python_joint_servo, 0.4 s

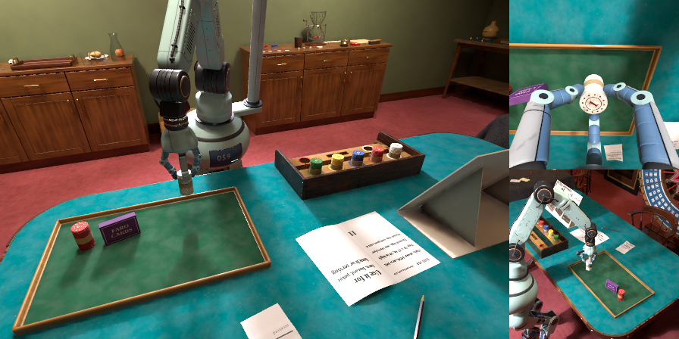R joints 35 17 115 8 41 -91, 330 -249 133, -1 0 -100, 65 76 -1, 32, tips 0 -25 146, 20 12 146, -20 12 146. Torso joints 218. Base. Camera 1025 -402 558, -76 41 -51, 48 88 -2
arm.servo_j([0.618, 0.294, 2.003, 0.140, 0.714, -1.584])
arm.gripper.move(0.032)
arm.move_thumb(0.000, -0.025, 0.146)
arm.move_index(0.020, 0.012, 0.146)
arm.move_middle(-0.020, 0.012, 0.146)
torso.move(0.218)
base.move(0.000, 0.000, 0.000)

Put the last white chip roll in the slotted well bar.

arm.servo_j([0.358, 0.168, 2.137, 0.081, 0.712, -1.283])
arm.gripper.move(0.018)
arm.move_thumb(0.000, -0.002, 0.134)
arm.move_index(-0.008, -0.005, 0.127)
arm.move_middle(0.008, -0.004, 0.128)
